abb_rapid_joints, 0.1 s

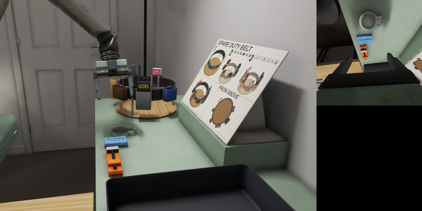R joints 6 23 28 108 -44 66 133, 511 25 171, 8 -49 -87, 100 4 6, 103. Torso joints 521. Camera 448 -888 434, 22 92 -32, 97 -23 2
MoveAbsJ [6.1,23.0,27.8,108.3,-44.4,66.2,133.2], vmax, fine, tool0;
g_MoveTo 103.2;
Set_torso [520.8];

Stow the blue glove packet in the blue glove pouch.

MoveAbsJ [5.6,28.2,26.4,111.3,-50.9,65.1,137.7], vmax, fine, tool0;
